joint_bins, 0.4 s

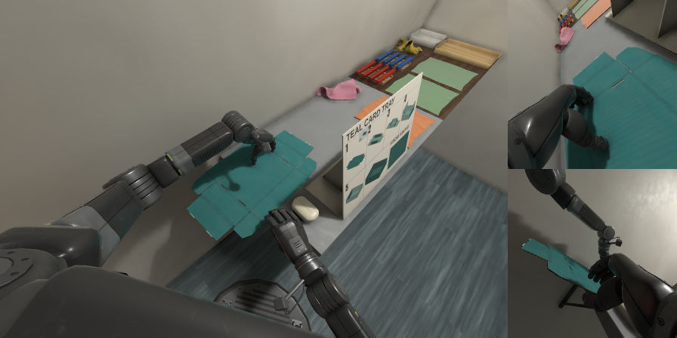R joints -16 21 -39 114 -28 -3 33, 312 27 822, 56 49 -67, 50 44 74, 30, tips 15 24 124, 21 70 125, 4 70 125, -12 71 122, -28 72 109. L joints 47 24 -51 76 44 -58 6, 576 112 817, -1 1 -100, -86 51 1, 83, tips 15 2 125, 21 -96 125, 4 -95 125, -12 -97 122, -28 -95 107. Torso joints 328. Base. Head 14 52. Camera 72 18 1411, 58 15 -80, 24 -97 0

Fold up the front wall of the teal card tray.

144 133 123 115 135 133 133 82 128 128 128 128 128 128 128 128 128 128 128 128 128 128 128 124 130 129 132 126 134 129 216 128 128 128 128 128 128 128 128 128 128 128 128 128 128 128 128 128 128 128 128 128
